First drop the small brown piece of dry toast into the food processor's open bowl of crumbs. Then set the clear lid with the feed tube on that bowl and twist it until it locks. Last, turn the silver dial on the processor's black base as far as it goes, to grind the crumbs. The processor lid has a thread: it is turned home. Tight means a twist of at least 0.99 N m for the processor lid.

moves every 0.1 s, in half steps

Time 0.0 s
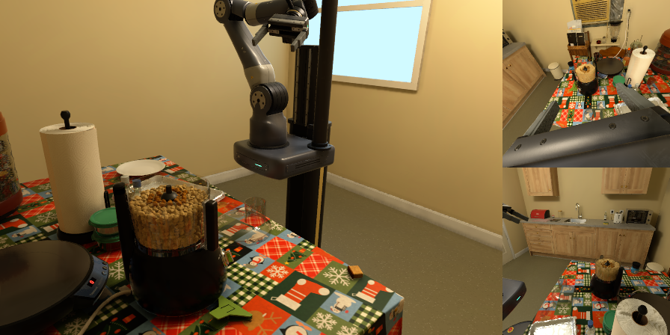C519 R512506512453549426413488548110e477476610

hold
R503506493
R509518485502498499500
R518536472505494497500
R526552459508492497494
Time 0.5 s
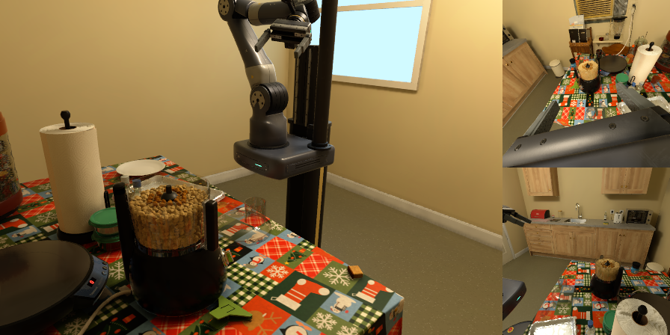C519 R515512507456552426411488545106e481474610

R535566447509490496500
R539574442509488496494
R541578438511486495500
R541576438510486493494
R541578438510486493500
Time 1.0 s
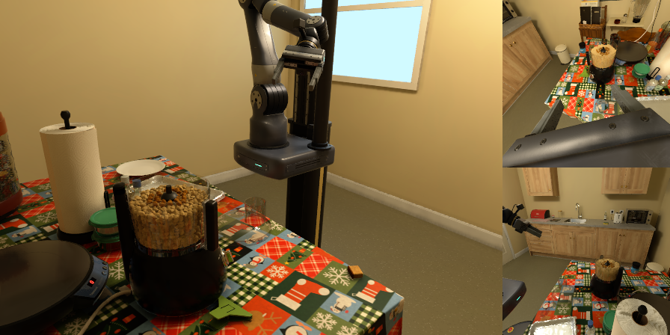C519 R526532491466560428407488534092e499465598

R540576441511486495494
R540576441511486495500
R542578440510486493494
R542578440510486493500
R540576441511486495493
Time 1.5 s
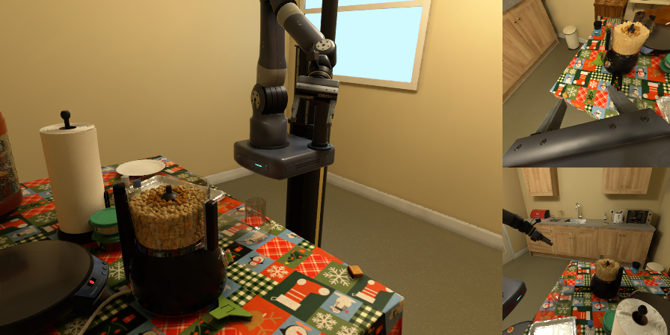C519 R538554474478569431403490521076e516461574

R540576441511486495500
R540574441510486493494
R540576441510486493500
R539574442511486495494
R539572442511486495500
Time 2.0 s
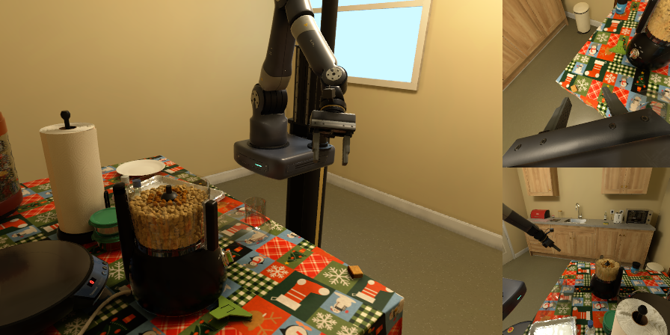C519 R549575457490577437401493507061e528467548

R539574442508486495496
R537576443508486495500
R535578447510488493500
R531584449510488493500
R527586454509486496500
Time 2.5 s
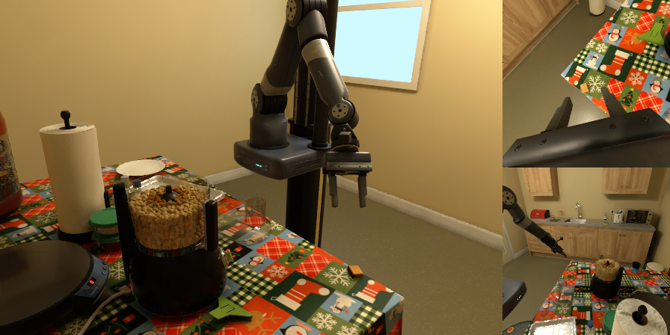C519 R559598442501583445400498495057e536482525

R520584461508488497500
R511580469505492497500
R506564480503494498500
R502542489
R500522496
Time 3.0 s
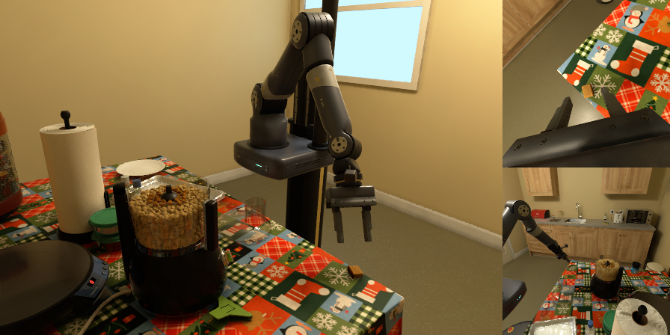C519 R562615435505586449401499489057e540496511

R500508500
hold
hold
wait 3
R498496504
hold
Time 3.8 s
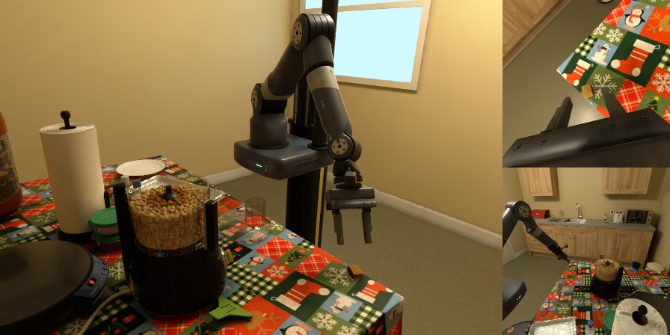C519 R562615435505586449401499489057e540497510

hold
R498502501
R501512497
R502526492500498500494
R504540488499494498500
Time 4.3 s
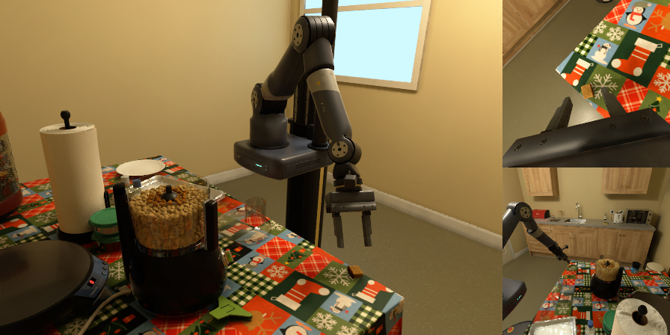C519 R562618434505586449401499488056e540499508

R503548486499494498491
R501544487500496500500
R502536492500498500497
R501528494500498500500
R501522494
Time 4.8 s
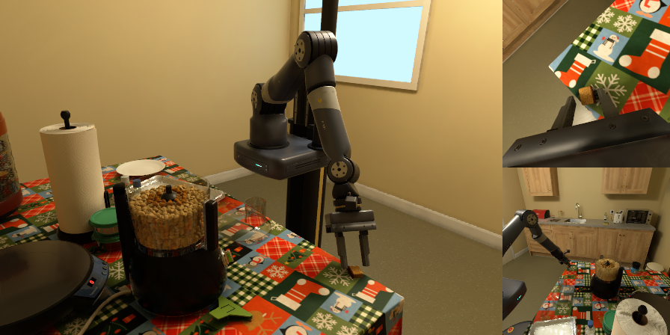C519 R563630431508586449401500485044e541508503

R501512497
hold
hold
R499498503500500500480
hold
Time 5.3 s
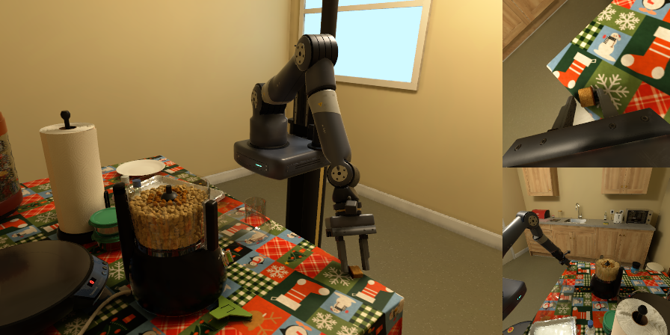C519 R563631430508586449401500484038e542510502

hold
hold
hold
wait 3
R498480501
R497460499500502500500
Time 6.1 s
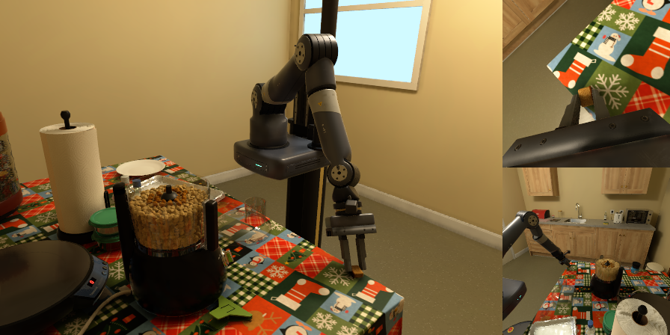C519 R563630430508586449401500484025e541509502

R490434499500506500500
R479414501500510500500
R460404500500516500500
R438408497498520501500
R423416495498522501500
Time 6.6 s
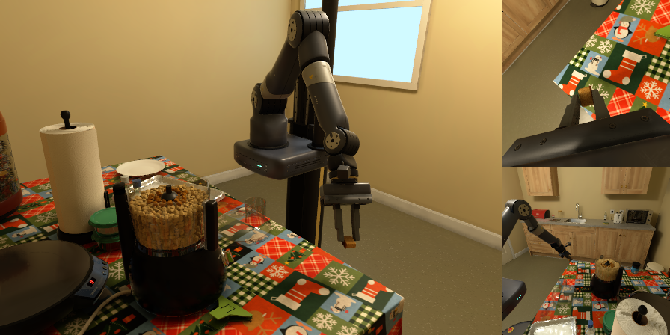C519 R555608430502586448400500496025e535494511

R416422495500524500500
R410428497500524500500
R408434498498522501500
R407434496498522501500
R404434495500522500500
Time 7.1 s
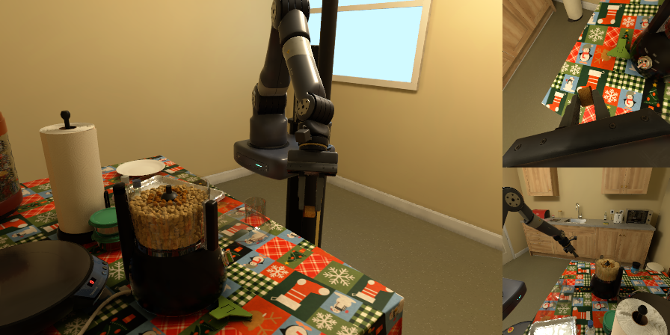C519 R530588428491585448402500518025e524482520

R407436496500522500500
R407432496498524501500
R408434498498524501500
R406434499499522503500
R405434497499522503500
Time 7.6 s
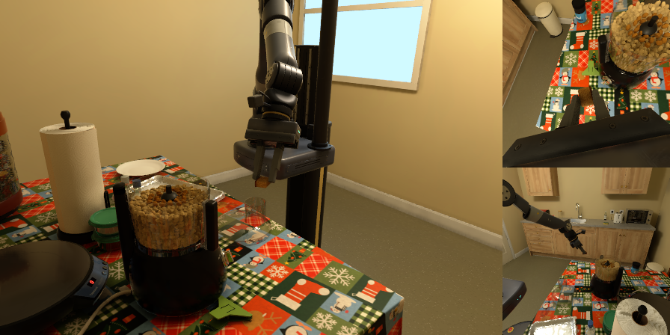C519 R504570427480585451408500538025e514476527

R406436499500522500500
R403436498500524500500
R402442499498524501500
R399464499498522501500
R396488498498520501500
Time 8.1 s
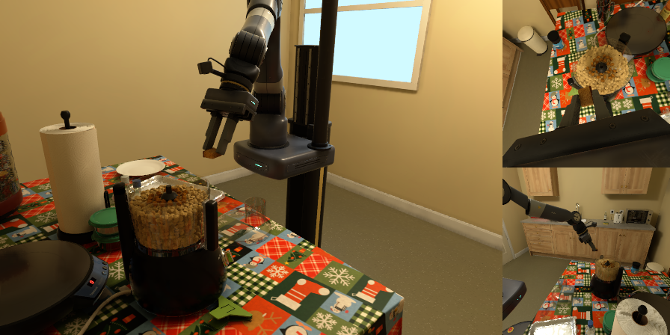C519 R478556426470585456418500557025e506476529

R421524499500514500500
R448550500500510500500
R473558503
R488550503
R492536503
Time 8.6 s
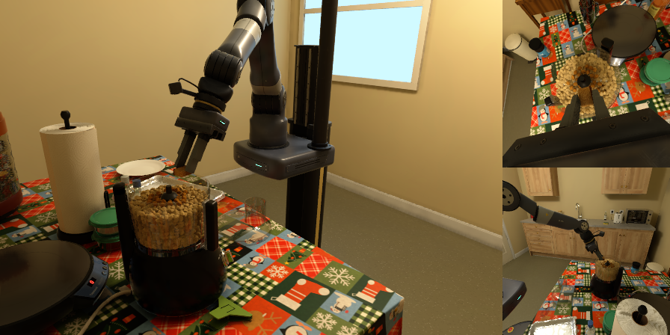C519 R465567425466585459423500563025e501480523

R495526503
R497514502
hold
hold
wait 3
R502498503
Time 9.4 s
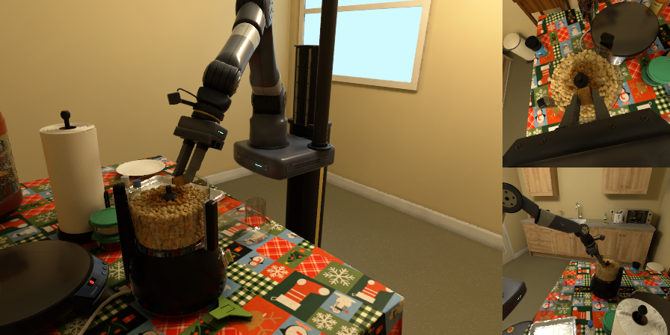C519 R464571425466585459423500563025e500482522

hold
hold
hold
R499496503500500500513
hold
hold
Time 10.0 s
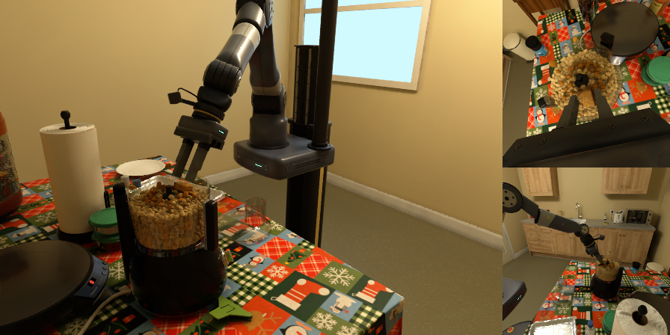C519 R464571425466585459423500563037e500482522

hold
hold
hold
hold
hold
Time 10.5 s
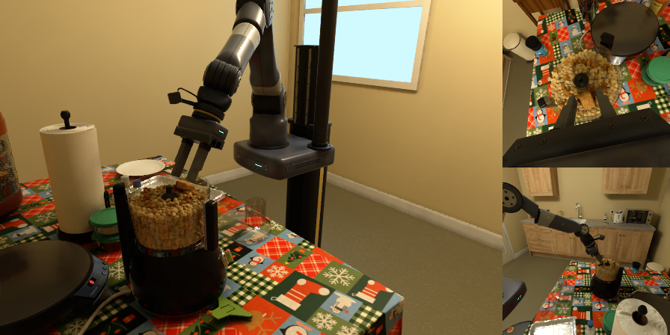C519 R464571425466585459423500563038e500482522

hold
hold
hold
R503482505
R508464512498500501503
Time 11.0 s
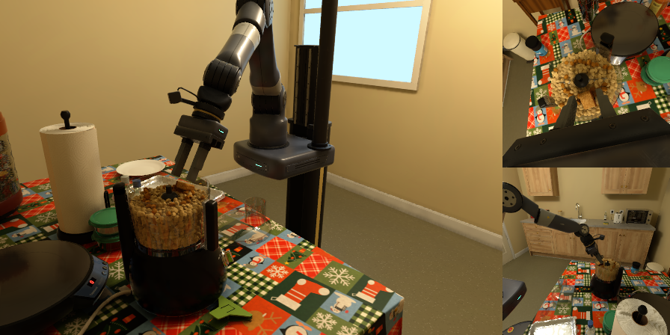C519 R465570426466585459423500563038e500481522

R522454531500500500500
R538458554502502499512
R551486572
R560518582502502499516
R562538584502502496500
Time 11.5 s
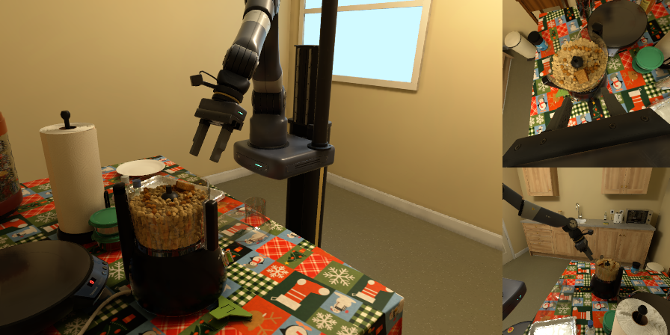C519 R475564441466585460424500564061e507472536

R563546583502502496518
R559550581503502498500
R559550581503502498518
R560552582502502496500
R557554580502502496513
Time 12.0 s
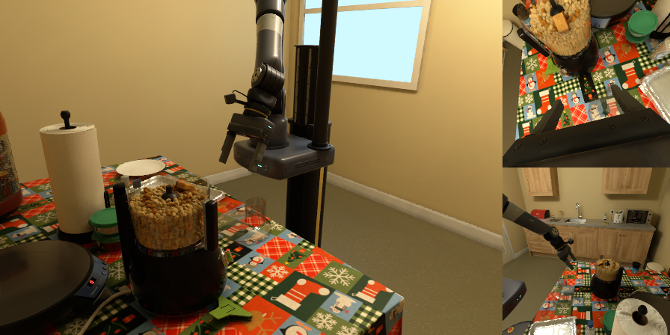C519 R492578463467586462425500566093e513468544

R553562575503502498500
R552572569503502498500
R539578553502502496500
R525580539502502496500
R511564521
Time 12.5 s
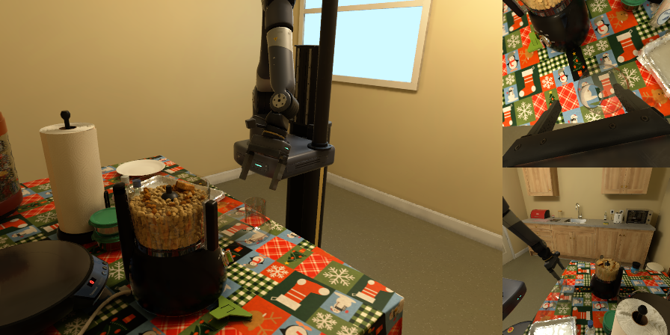C519 R503598479467587464426500567101e518471537

R504544507
R499520503
hold
hold
hold
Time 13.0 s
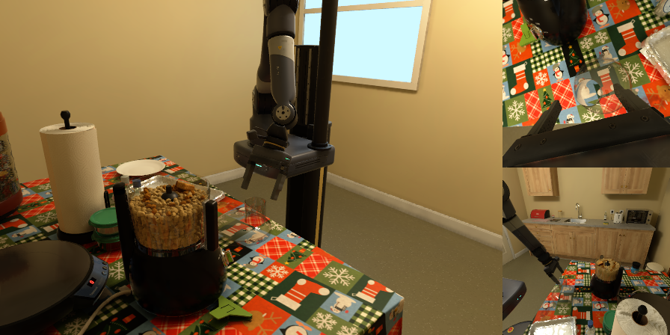C519 R504603479467587464426500567101e519474531

hold
hold
R498500501
R497500499
hold
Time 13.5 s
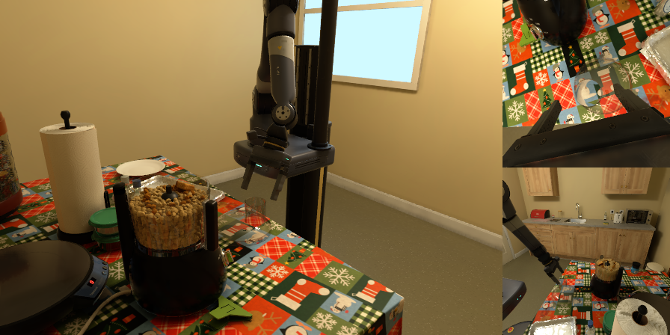C519 R504604479467587464426500567101e519474531

hold
hold
hold
hold
hold
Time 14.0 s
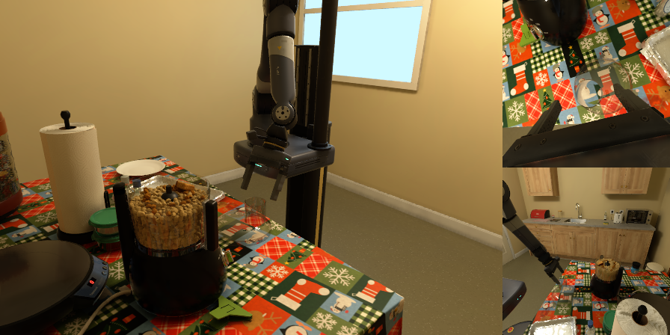C519 R504604479467587464426500567101e519474531

hold
hold
hold
hold
hold
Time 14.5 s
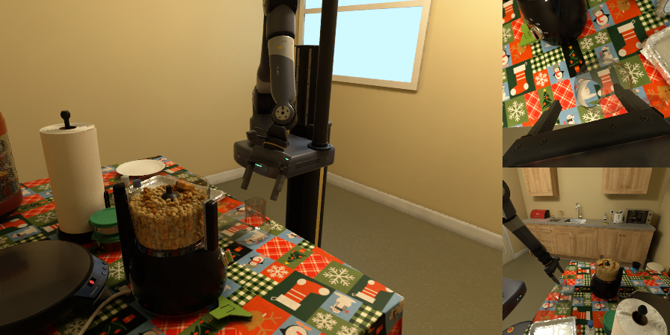C519 R504604479467587464426500567101e519474531

hold
hold
hold
hold
hold
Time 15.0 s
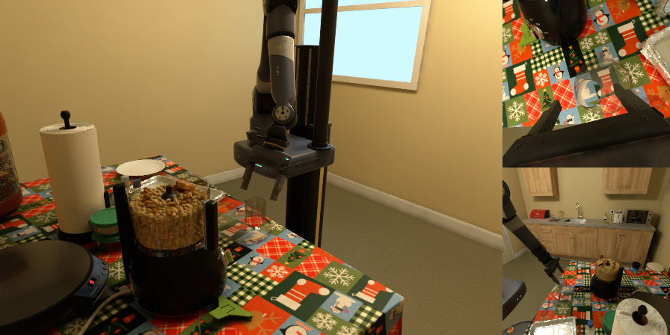C519 R504604479467587464426500567101e519474531

hold
hold
hold
hold
hold
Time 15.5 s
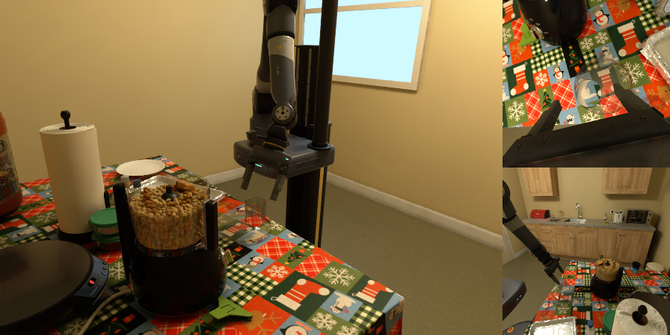C519 R504604479467587464426500567101e519474531

hold
hold
hold
hold
hold
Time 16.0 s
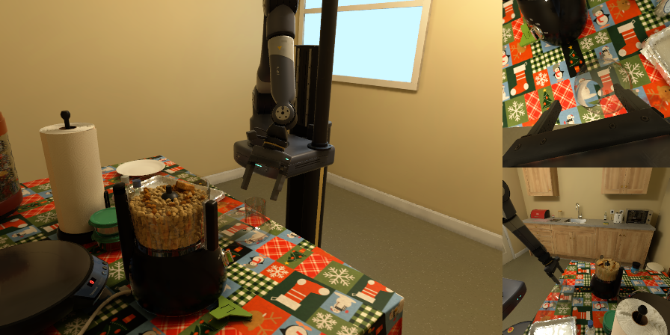C519 R504604479467587464426500567101e519474531

hold
hold
hold
hold
hold
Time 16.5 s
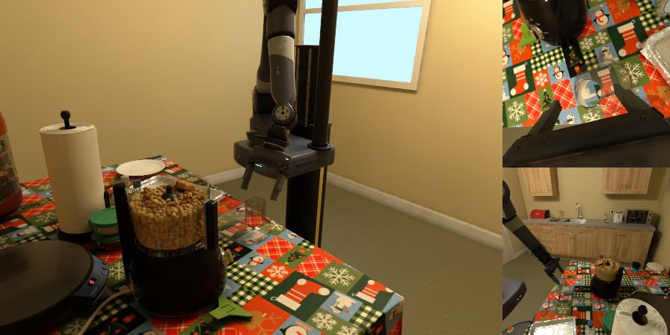C519 R504604479467587464426500567101e519474531

hold
hold
hold
hold
hold
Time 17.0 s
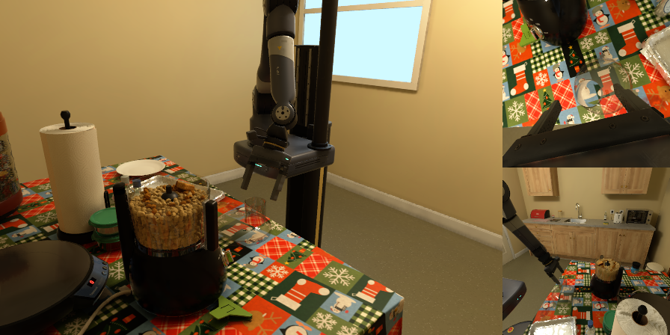C519 R504604479467587464426500567101e519474531

hold
hold
hold
hold
hold
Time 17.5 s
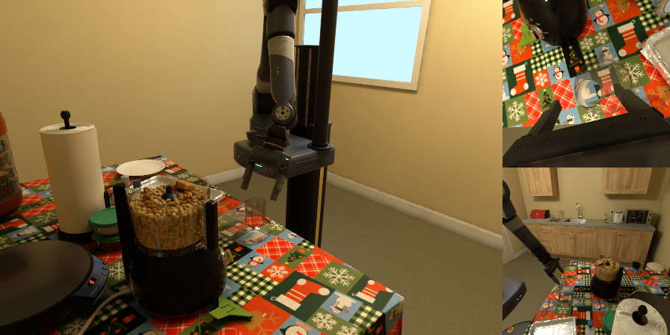C519 R504604479467587464426500567101e519474531

hold
hold
hold
hold
hold
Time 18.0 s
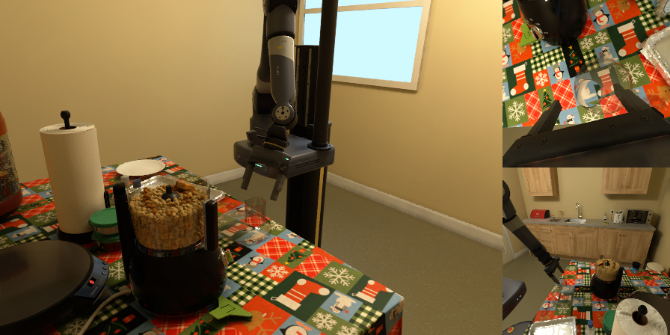C519 R504604479467587464426500567101e519474531

hold
hold
hold
hold
hold
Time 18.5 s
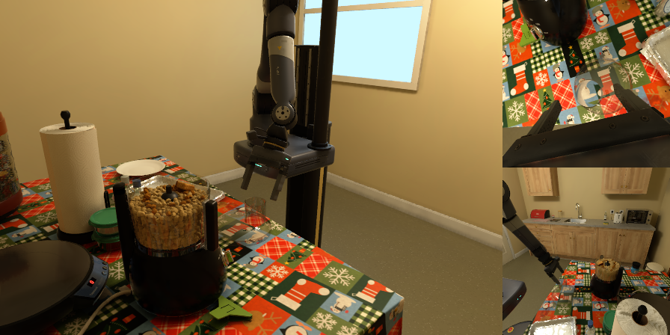C519 R504604479467587464426500567101e519474531

hold
hold
hold
hold
hold
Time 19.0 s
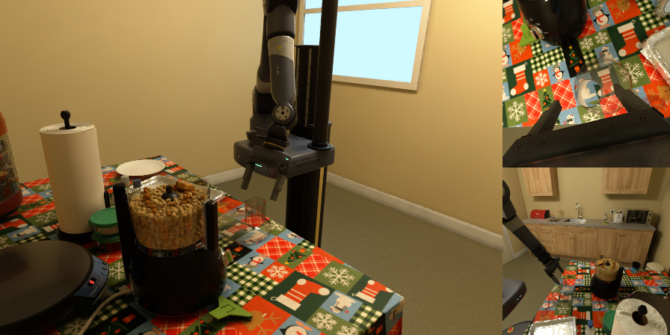C519 R504604479467587464426500567101e519474531

hold
hold
hold
hold
hold
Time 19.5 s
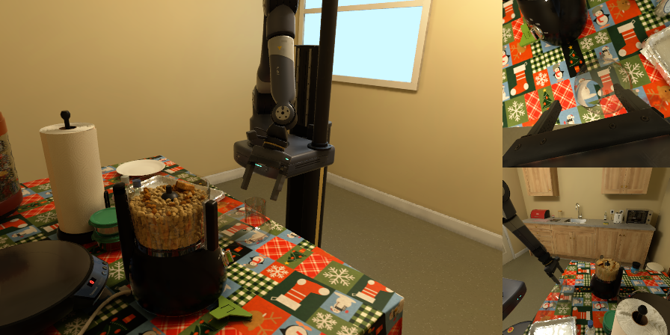C519 R504604479467587464426500567101e519474531

hold
hold
hold
R494512499
R491528497
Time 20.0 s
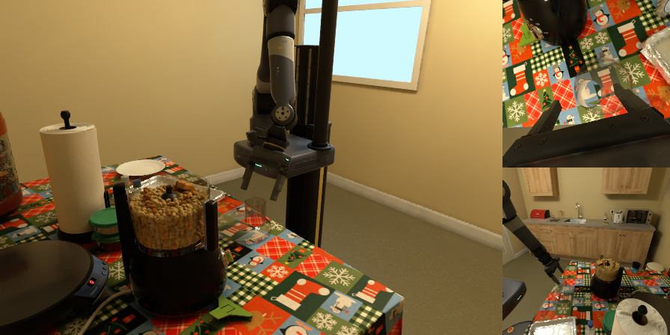C519 R503605479467587464426500567101e518475530

R488542493
R486548493500502500493
R488546493
R492538495500500500489
R493530497
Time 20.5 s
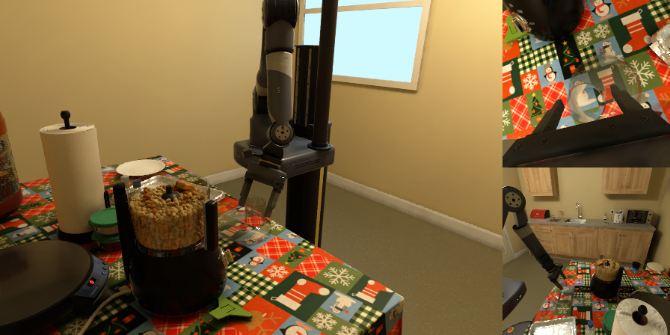C519 R500617476467587464426500568087e517484517

R494522499500500500495
R496520498
R496518498
R497510499
hold
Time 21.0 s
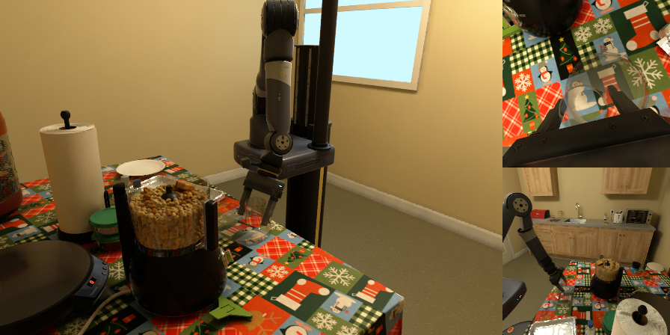C519 R499622475467587464426500568082e517488513

R499498503
hold
hold
hold
hold
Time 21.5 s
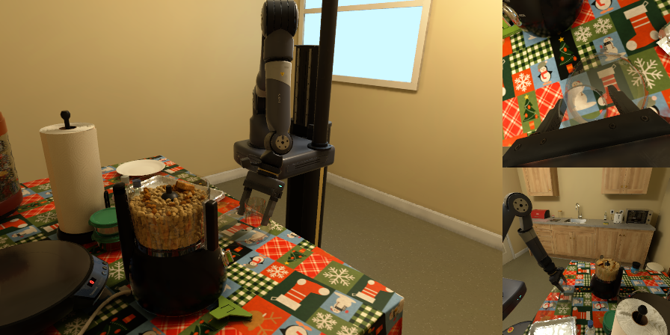C519 R499622475467587464426500568082e517488513

hold
hold
hold
hold
hold
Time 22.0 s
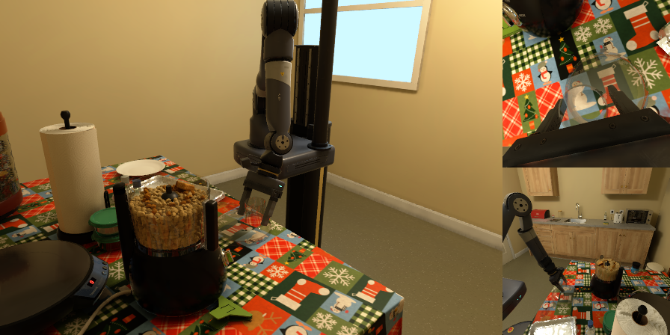C519 R499622475467587464426500568082e517488513

hold
hold
hold
hold
hold
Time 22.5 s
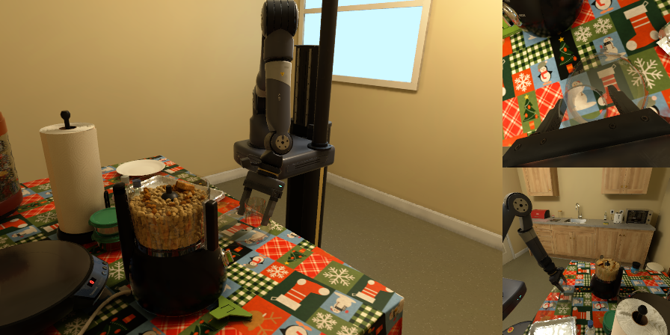C519 R499622475467587464426500568082e517488513

hold
hold
hold
hold
hold
